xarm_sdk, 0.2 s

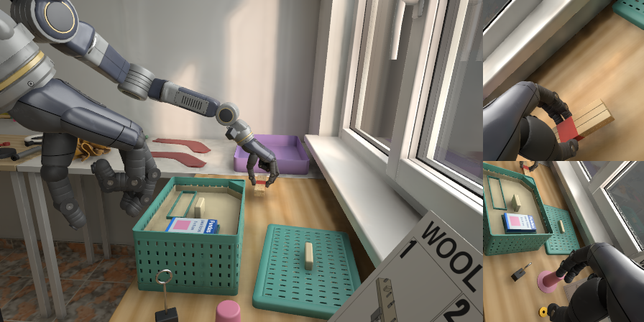R 402 -219 253, 0 0 -100, 71 71 0, 38, tips 15 20 124, 24 73 126, 7 73 125, -10 40 66, -22 39 60. L 578 397 48, -1 0 -100, -100 7 1, 25, tips 15 -25 124, 24 -65 125, 6 -66 125, -10 -42 56, -22 -41 51. Base. Camera 560 -504 403, -5 95 -30, 100 6 2
right.set_servo_cartesian([401.9, -219.0, 252.8, -179.8, -0.1, 134.9])
right.set_gripper_position(334)
right.move_thumb(15.1, 20.3, 124.5)
right.move_index(24.0, 73.2, 125.7)
right.move_middle(6.5, 72.9, 125.3)
right.move_ring(-10.2, 40.1, 65.7)
right.move_little(-21.6, 38.8, 59.7)
left.set_servo_cartesian([578.1, 397.3, 47.5, 179.6, 0.1, -93.7])
left.set_gripper_position(225)
left.move_thumb(15.4, -25.1, 124.1)
left.move_index(23.6, -65.4, 125.1)
left.move_middle(6.2, -65.8, 124.9)
left.move_ring(-9.8, -42.5, 56.0)
left.move_little(-22.0, -41.4, 51.1)
base.move(0.0, 0.0, 0.0)

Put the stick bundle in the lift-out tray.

right.set_servo_cartesian([401.8, -218.9, 252.8, -179.8, -0.1, 134.9])
right.set_gripper_position(335)
right.move_thumb(15.3, 20.4, 124.5)
right.move_middle(6.5, 72.8, 125.2)
right.move_ring(-10.3, 39.8, 65.8)
right.move_little(-21.2, 38.9, 59.5)
left.set_servo_cartesian([578.4, 397.0, 63.7, 179.7, 0.1, -93.7])
left.set_gripper_position(97)
left.move_thumb(16.2, -38.3, 120.8)
left.move_index(22.6, -58.4, 123.2)
left.move_middle(6.0, -60.7, 123.4)
left.move_ring(-9.9, -42.0, 56.4)
left.move_little(-21.4, -40.6, 51.7)
base.move(0.0, 0.1, 0.0)
